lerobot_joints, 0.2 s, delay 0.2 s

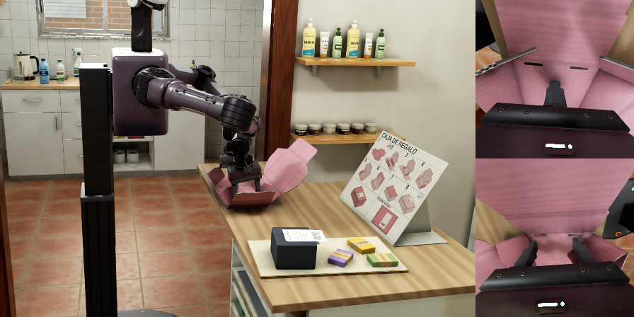R joints 81 48 -106 117 -62 -22 64, 405 -141 914, 17 10 -98, -99 1 -17, 70. L joints 80 32 -108 104 -54 -8 68, 405 35 892, 0 -28 -96, 100 0 0, 0. Torso joints 817. Base. Camera -73 -1846 1583, 24 93 -29, 97 -24 4
{"right_j1.pos": 81.3, "right_j2.pos": 48.0, "right_j3.pos": -106.1, "right_j4.pos": 117.3, "right_j5.pos": -62.3, "right_j6.pos": -22.0, "right_j7.pos": 64.5, "right_grip.pos": 63, "left_j1.pos": 79.9, "left_j2.pos": 32.4, "left_j3.pos": -107.6, "left_j4.pos": 104.1, "left_j5.pos": -54.2, "left_j6.pos": -8.3, "left_j7.pos": 67.7, "left_grip.pos": 0, "t1.pos": 816.6, "forward.pos": 0.0, "left.pos": 0.0, "turn_left.pos": 0.0}

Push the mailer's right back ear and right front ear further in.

{"right_j1.pos": 78.4, "right_j2.pos": 47.0, "right_j3.pos": -107.2, "right_j4.pos": 114.4, "right_j5.pos": -58.9, "right_j6.pos": -23.7, "right_j7.pos": 61.6, "right_grip.pos": 63, "left_j1.pos": 79.4, "left_j2.pos": 32.4, "left_j3.pos": -107.9, "left_j4.pos": 103.6, "left_j5.pos": -53.7, "left_j6.pos": -8.4, "left_j7.pos": 67.2, "left_grip.pos": 0, "t1.pos": 815.8, "forward.pos": -0.1, "left.pos": 0.1, "turn_left.pos": 0.0}
